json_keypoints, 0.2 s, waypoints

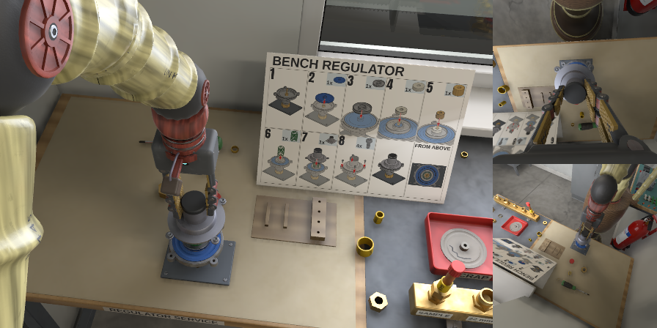R 446 -59 207, 1 -1 -100, 6 100 -1, 43. Camera -37 -179 950, 61 4 -79, 7 -100 1
{"arm": {"points": [445.3, -58.5, 326.9, 444.5, -90.9, 207.2, 448.3, -27.9, 206.7]}}

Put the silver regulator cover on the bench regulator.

{"arm": {"points": [443.3, -52.6, 320.7, 442.3, -79.5, 200.7, 445.5, -25.7, 200.7]}}
